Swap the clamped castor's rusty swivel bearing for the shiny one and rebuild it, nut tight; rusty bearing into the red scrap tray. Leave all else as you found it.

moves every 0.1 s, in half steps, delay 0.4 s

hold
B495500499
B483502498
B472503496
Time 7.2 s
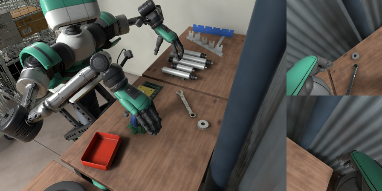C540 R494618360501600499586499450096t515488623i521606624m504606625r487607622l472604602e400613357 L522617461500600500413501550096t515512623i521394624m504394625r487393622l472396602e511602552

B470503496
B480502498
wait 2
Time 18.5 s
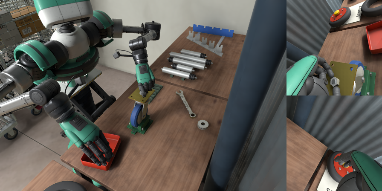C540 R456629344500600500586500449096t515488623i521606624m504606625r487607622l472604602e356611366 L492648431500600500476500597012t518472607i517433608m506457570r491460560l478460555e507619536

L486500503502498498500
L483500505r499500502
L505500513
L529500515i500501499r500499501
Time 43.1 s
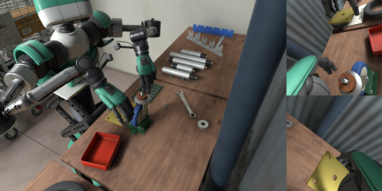C540 R470632378500600500586500449069t514504624i521590625m504586625r488593622l472589609e373610363 L492641432500600500475500597067t515494625i524412626m506412626r490460566l478461559e507617535

R465488413 L500514500t500497500i500504500m500505500
R469488424
R477490445 L500500502t500497500i500504500m500505500
R485494466500500498500 Lt500497500i500504500m500505500
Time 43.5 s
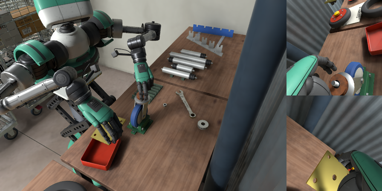C540 R462630357500600500586500449069t516505625i521591625m504586625r487593622l472589609e360609365 L491648431500600500475500597067t515494625i524412626m506412626r490460566l478461559e507620535

R493496485 Lt500497500i500504500m500505500
Rt500525498r500495500l501500500 Lt500497500i500505500m500506500
R500498500 Lt500497500i500505500m500506500
Lt499496500i500505500m500501500
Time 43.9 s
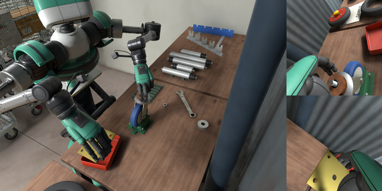C540 R457628345500600500586500449069t516505625i521591625m504586625r487593622l472589609e356608366 L491649431500600500475500597058t515491625i524418626m506418626r490460566l478461559e507620535

Lt499496500i500501500
Lt500496500
Lt500495499
Lt500495499
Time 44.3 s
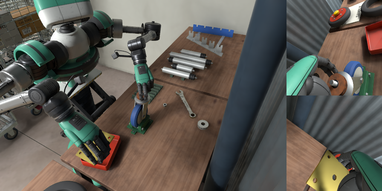C540 R457628344500600500586500449069t516505625i521591625m504586625r487593622l472589609e356608366 L491649431500600500475500597050t515487625i524423626m506422626r490460566l478461559e507620535

Lt500498500i500502500m500503499
Lt501489499i499507499m500508498r500500498l500500499
Lt502479496i499512498m500512497r500500497l501500497
Lt502474493i499514497m500514496r500500497
Lt502475494r500500497l501499497
R498498502 Lt502474494i498514498m500515496r500500497
Lr500500497l500500498
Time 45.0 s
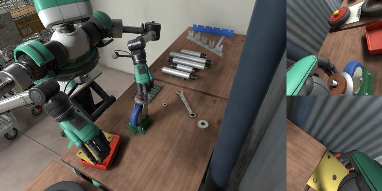C540 R457628344500600500586500449069t516505625i521591625m504586625r487593622l472589609e356608366 L491649431500600500475500597044t515482625i524423626m506422626r490460565l478461559e507620535

Lr500500497l500500498
Rt499525498 L500494502
L500486502t501474493r500499497l500499498
L500474502
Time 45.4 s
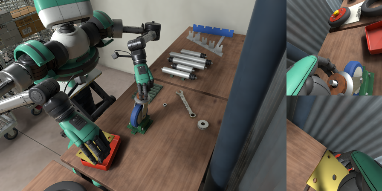C540 R457628344500600500586499449069t516505625i521591625m504586625r487593622l472589609e356608366 L491649431500600500475500597043t515481624i524424625m506423625r490460561l479460555e507620535

L500464500
L500458500r499499499l500499499
L498454500
L488456490
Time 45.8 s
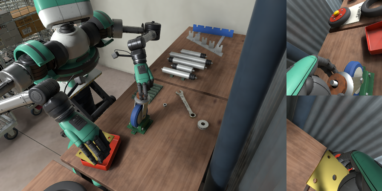C540 R457628344500600500586500449069t515505625i521591625m504586625r487593622l472589609e356608366 L491648431499600500475500597043t515481624i524424626m506423625r490459558l479460553e507619535

L464474470m500514496r500498499
L442494450
L429504436500500498500e493488420
L422510431
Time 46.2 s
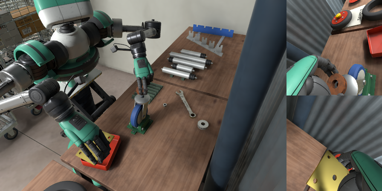C540 R457628344500600500586500449069t515505625i521591625m504586625r487593622l472589609e356608366 L491638431500600500475500597043t515481624i524424626m506423625r490458556l478458551e507615532

L420516432
L422530435
L427544439
L434560443
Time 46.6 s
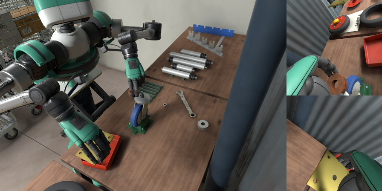C540 R457628344500600500586500449069t515505625i521591625m504586625r487593622l472589609e356608366 L480637422500600500475500597043t515481624i524424626m506423625r490457556l478458551e507613521

L442572450e471524446
L447580455e471528453
L449584459e467536457
L452580460e466536460
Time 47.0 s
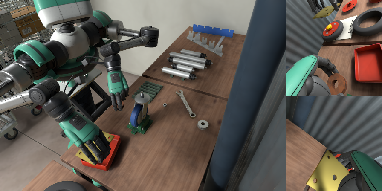C540 R457628344500600500586500449069t515505625i521591625m504586625r487593622l472589609e356608366 L462645406500600500475500597043t515481624i524424626m506423625r490457556l478458551e500616499

Rt501525498 L457572466e467532466
L466558472e470528473
L478538482e481518483
L488522490
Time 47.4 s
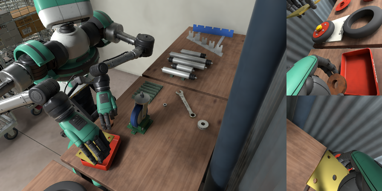C540 R457628344500600500586499449069t515505625i521591625m504586625r487593622l472589609e356608366 L450663396500600500475500597043t515481624i524424626m506423625r490457556l478458551e493622489

hold
hold
L500498502
hold
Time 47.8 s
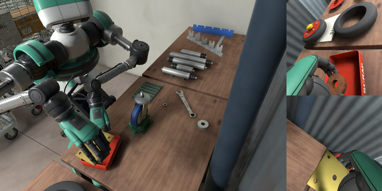C540 R456628344500600500586500449069t515505625i521591625m504586625r487593622l472589609e356608366 L444674390500600500475500597043t515481624i524424626m506423625r490457556l478458551e488626484

L500500498
L498500490
L496504480
L493512475
L495524476
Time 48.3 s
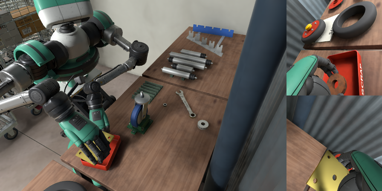C540 R457628344500600500586499449069t515505625i521591625m504586625r487593622l472589609e356608366 L444674390500600500475500597043t515481624i524424626m506423625r490457556l478458551e488627484

L498536488
L500540498
L498534502
L498522500e493522505
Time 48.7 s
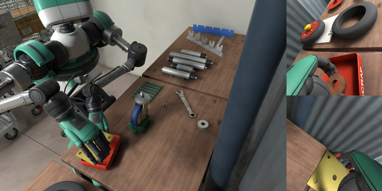C540 R457628344500600500586500449069t515505625i521591625m504586625r487593622l472589609e356608366 L443677385500600500475500597043t515481624i524424626m506423625r490457556l478458551e484628481

L498516500e493526505
Rt502524498i500484500l500501500 L500512500t502484497i499508498m500509498e495520505
Lt500497500i500501500m500502500
Lt500501500i500499500m500499500
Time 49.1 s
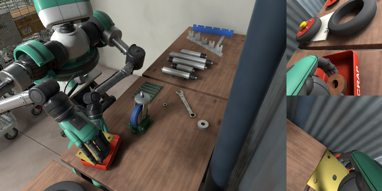C540 R457628344500600500586500449069t515505625i521591625m504586625r487593622l472589609e356608366 L443684384500600500475500597043t515481624i524424626m506423625r490457556l478458551e482632481

Ri500487501 Lt500501500i500499500m500498500
Lt500501500i500498500m500498500
Lt500502500i500497500m500498500
L498500502500500502500t500508500i500493500m500494500r500502502l500501501
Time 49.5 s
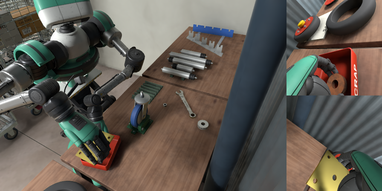C540 R456628344500600500586499449068t515504625i521590625m504586625r487593622l472589609e356608366 L443687384500600500475500597044t515482625i524424625m506423626r490457556l478458551e482635482

Ri499485500 Lr500501504l501503503
L500498500t500505500m500497500r500502507l501502505
Lt500501500
Lr500500503l500500502
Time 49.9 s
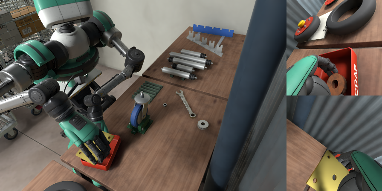C540 R457628344500600500586500449069t516505625i521591625m504586625r487593622l472589609e356608366 L443687384500600500475500597050t515485625i524420626m506419626r490457556l478458551e482635482

Lr500500502l500500502
Lr500500502
Ll500500502
Lr500500502
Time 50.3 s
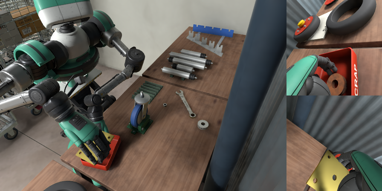C540 R457628344500600500586500449068t516504625i521590625m504586625r487593622l472589609e356608366 L443687384499600500475500597061t515491625i524415626m506415626r490459563l478461557e482635482

L500496502r500501501l501500501
L500486502r500501501
L500470500
L500448500500500498500
L507432503500496498500t500505500i500495500m500495500
L522426506500488500500t500506500e516464501
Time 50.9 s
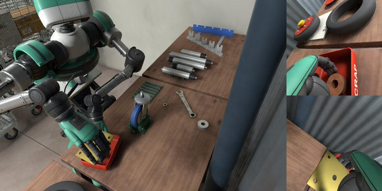C540 R457628344500600500586500449068t516504625i521590625m504586625r487593622l472589609e356608366 L443686384499600500475500597061t515491625i524415626m506415626r490459566l478461559e482635482

Rt500525498i500486501m500500501 L539424511500480500500e525442503
L554420516500472500500e532416506
L565418518500466500500e529410511
L567416518502464500500e521416512
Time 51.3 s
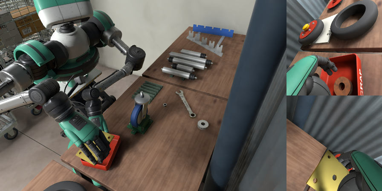C540 R456628344500600500586499449068t516504625i521590625m504586625r487593622l472589609e356608366 L444675385500600500473500596066t515494625i524412626m506412626r490460566l479461559e484629481

Rt500524498m500498500l501501499 L567416518502466500500e515442515
L571422519500468500500e513466514
L575430520500470500500
L586446524502476500500
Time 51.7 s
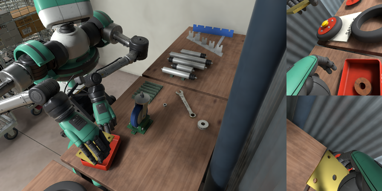C540 R457628344500600500586500449069t515505625i521591625m504587626r487593622l472589609e356608366 L454660387500600499456501590072t515497625i524410626m506410626r490460566l479461559e489616483

L595462527502484500500
L601482528
L603494529500498500500
L603500529
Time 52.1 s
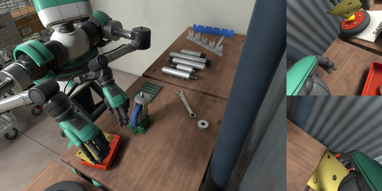C540 R456628344500600500586500449069t515504625i521591625m504586626r487593622l473587610e356608366 L471642392500600499434500575072t515497625i524410626m506410626r490460566l479461559e494605488

L603504529e523504546
L601510528e521504545
Rl499503499 L601520528e516512540
L597534526e513520536
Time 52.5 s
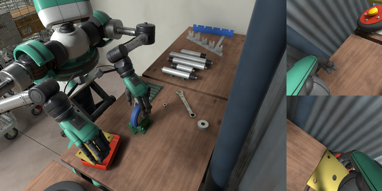C540 R457628344500600500586499449069t515504625i521591625m504586626r487593622l473587610e356608366 L493638398500600500430500571072t515497625i524410626m506410626r490460566l479461559e500606499

L593542527
L591552527
L590550525
L588552526
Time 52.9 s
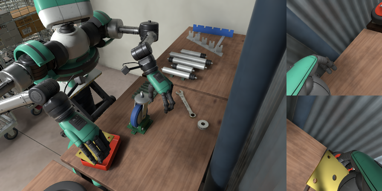C540 R456628344500600500586500449069t515504625i521591625m504586626r487593622l472587610e356608366 L513640403499600500430500572072t515497625i524410626m506410626r490460566l479461559e503608505

L588552524
L588552526
L588552524
L584556523
